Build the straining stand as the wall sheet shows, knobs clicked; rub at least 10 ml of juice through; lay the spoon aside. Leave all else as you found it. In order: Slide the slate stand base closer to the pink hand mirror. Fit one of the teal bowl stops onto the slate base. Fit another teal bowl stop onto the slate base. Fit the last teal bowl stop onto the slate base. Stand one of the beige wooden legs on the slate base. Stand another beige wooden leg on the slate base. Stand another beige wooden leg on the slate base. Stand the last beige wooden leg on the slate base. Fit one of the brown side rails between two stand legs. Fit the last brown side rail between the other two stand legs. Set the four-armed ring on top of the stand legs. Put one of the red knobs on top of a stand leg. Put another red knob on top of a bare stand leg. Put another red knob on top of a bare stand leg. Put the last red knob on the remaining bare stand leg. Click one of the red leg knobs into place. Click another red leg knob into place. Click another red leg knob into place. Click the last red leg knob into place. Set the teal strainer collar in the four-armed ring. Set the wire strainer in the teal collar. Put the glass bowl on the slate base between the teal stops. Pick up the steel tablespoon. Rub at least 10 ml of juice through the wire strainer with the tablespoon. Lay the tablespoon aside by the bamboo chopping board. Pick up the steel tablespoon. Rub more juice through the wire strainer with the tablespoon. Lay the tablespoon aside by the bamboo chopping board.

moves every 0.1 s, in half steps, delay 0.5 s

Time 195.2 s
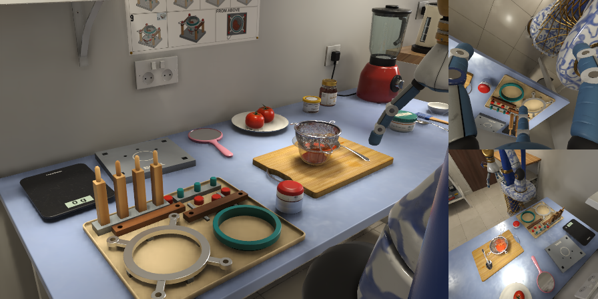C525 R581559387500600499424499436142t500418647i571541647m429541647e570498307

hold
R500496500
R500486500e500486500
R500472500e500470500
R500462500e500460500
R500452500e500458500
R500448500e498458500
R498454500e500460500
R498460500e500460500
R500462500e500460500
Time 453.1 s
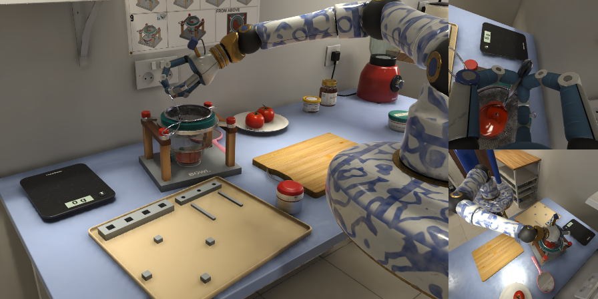C525 R465573501416548473470500595006t500483633i505505631m491506630e592525489

R506498501
R471506492
R453504487
R460498486
R495498497
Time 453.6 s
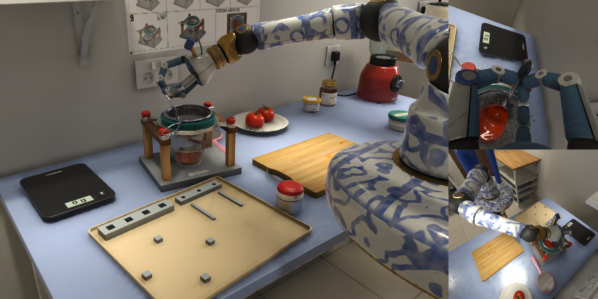C525 R466573501416548474470500595006t500483633i505505631m491506630e593526489

R529502510
R546498515
R541494512
R506498501
R471506490
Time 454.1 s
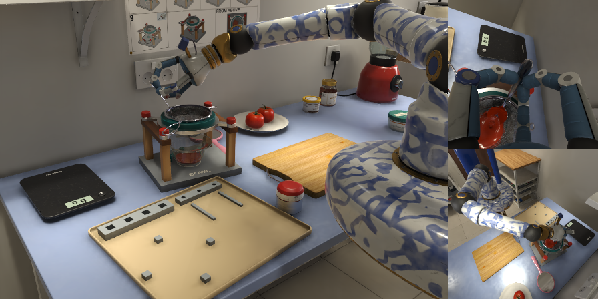C525 R460573499416548473470500595006t500483633i505505631m491506630e588526489

R454504485
R461498489
R495498497
R529502510
R546498515
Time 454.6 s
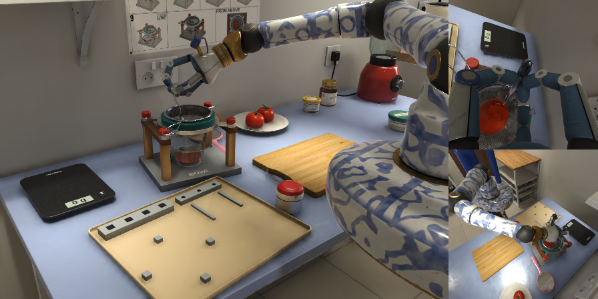C525 R468572501416548474470500595006t500483633i505505631m491506630e594525489

R539494511
R506498501
R472506493
R455504486
R460496486e465506498
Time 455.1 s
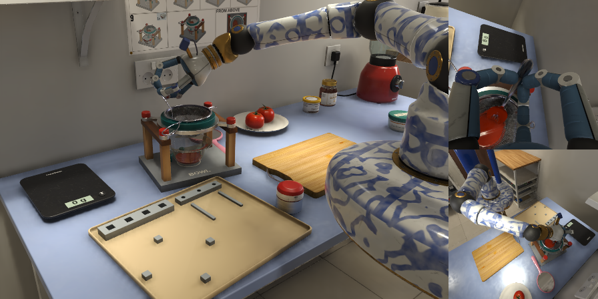C525 R463573500416548474470500595006t500483633i505505631m491506630e590525489

R493498496
R525504508
R527502509
hold
hold
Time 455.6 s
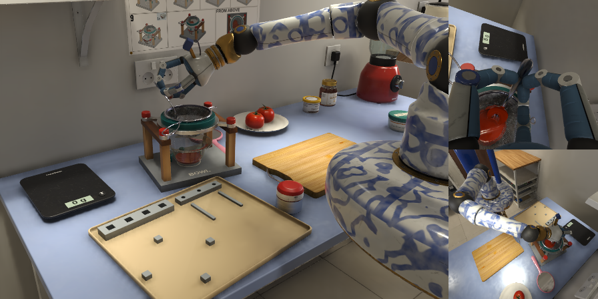C525 R463573500416548473470500595006t500483633i505505631m491506630e589525489

hold
hold
R519498507
R533496510
R508498502
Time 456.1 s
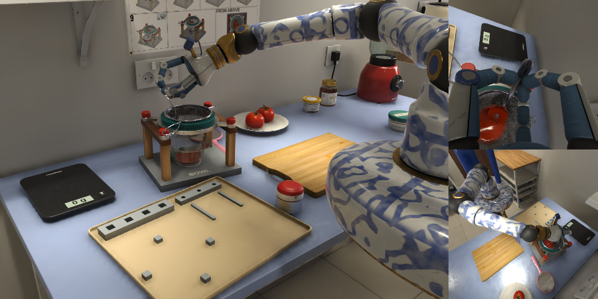C525 R464573500416548474470500595006t500483633i505505631m491506630e591526489

R473506491
R454504485
R462498487
R495498497
R529502510
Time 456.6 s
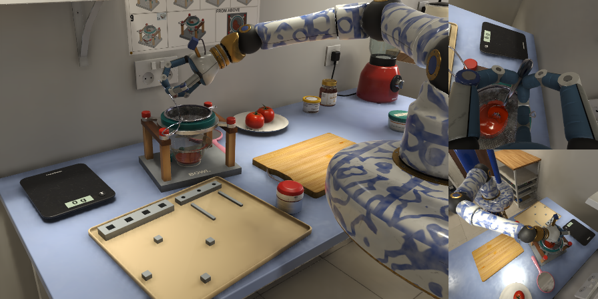C525 R468572502416548474470500595006t500483633i505505631m491506630e594525489

R545498514
R539494511
R505498503
R472506493
R455504486
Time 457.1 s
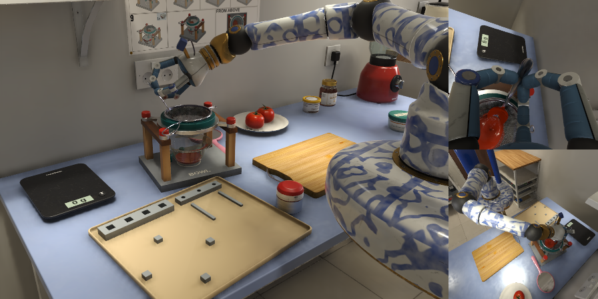C525 R461573499416548473470500595006t500484633i505505631m491506630e588525489

R460498486
R493498496
R529502510
R546498515e543506504
R539494511
